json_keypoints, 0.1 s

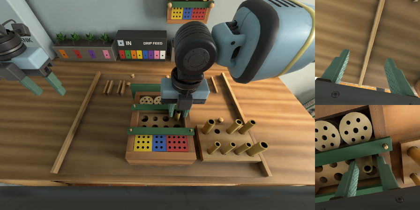R 417 -64 106, 0 0 -100, -1 -100 0, 33. L 455 319 165, 1 -1 -100, -1 -100 1, 61. Base. Head 0 53. Camera 197 0 436, 60 0 -80, 0 -100 0
{"right": {"points": [416.9, -64.6, 226.2, 417.3, -38.0, 106.2, 416.5, -90.7, 106.1]}, "left": {"points": [454.4, 319.8, 285.0, 454.6, 278.5, 165.3, 455.5, 359.5, 164.7]}, "base": [0.0, 0.0, 0.000], "head": [0.000, 0.924]}

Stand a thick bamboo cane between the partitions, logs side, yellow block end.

{"right": {"points": [414.8, -72.1, 247.2, 415.1, -45.5, 127.3, 414.4, -98.1, 127.2]}, "base": [-0.2, -0.1, 0.000]}
